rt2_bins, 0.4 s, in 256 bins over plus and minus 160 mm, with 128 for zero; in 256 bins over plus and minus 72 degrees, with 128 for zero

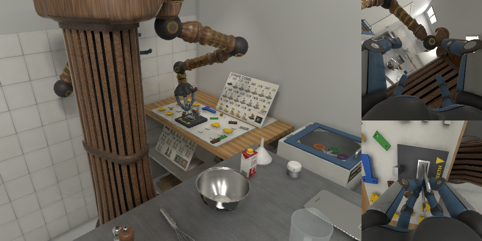R 458 -121 967, 4 -17 -99, -53 83 -16, 0, tips 0 -9 178, 10 2 179, 0 11 180, -9 1 179. L 258 93 1388, -25 -92 30, 38 19 90, 138, tips 0 79 179, 78 0 179, 0 -79 179, -78 0 179. Base. Camera -1034 -995 1714, 76 48 -44, 52 -85 -2

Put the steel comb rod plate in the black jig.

0 127 129 124 126 126 128 255 128 128 128 128 128 128 128 128 128 127 128 129 128 128 128 128 128 128 75 128 128 128 128 128 128 128 128 128 128 128 128 128 128 128
